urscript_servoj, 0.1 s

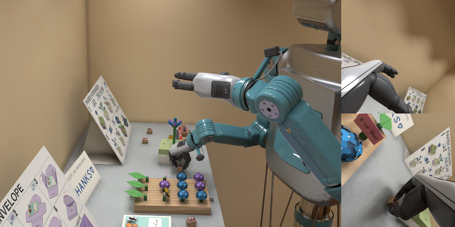R joints -1 11 -9 114 -30 -93 35, 368 -349 24, -22 -31 -93, 81 -59 0, 7, tips 15 30 124, 16 61 125, 6 43 73. L joints 53 39 -15 105 99 -60 61, 496 131 498, -19 -97 -13, -98 19 1, 96, tips 15 12 123, 21 -106 124, 4 -106 125. Torso joints 377. Base. Camera 825 931 705, -29 -90 -32, -96 29 4
servoj([-0.0121, 0.2001, -0.1543, 1.9813, -0.5237, -1.6199, 0.6057]) # right
rq_move(236) # right
set_thumb([0.015, 0.030, 0.124]) # right
set_index([0.016, 0.061, 0.125]) # right
set_middle([0.006, 0.043, 0.073]) # right
servoj([0.9190, 0.6851, -0.2643, 1.8313, 1.7192, -1.0488, 1.0601]) # left
rq_move(0) # left
set_thumb([0.015, 0.012, 0.123]) # left
set_index([0.021, -0.106, 0.124]) # left
set_middle([0.004, -0.106, 0.125]) # left
set_torso([0.377])
set_base([0.000, 0.000, 0.0000])

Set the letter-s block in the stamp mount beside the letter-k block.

servoj([-0.0185, 0.2103, -0.1646, 2.0425, -0.5046, -1.6506, 0.5530]) # right
rq_move(255) # right
set_thumb([0.016, 0.046, 0.119]) # right
set_index([0.017, 0.048, 0.120]) # right
set_middle([0.006, 0.043, 0.070]) # right
servoj([0.9187, 0.6853, -0.2641, 1.8322, 1.7191, -1.0487, 1.0607]) # left
set_base([0.000, 0.000, -0.0001])
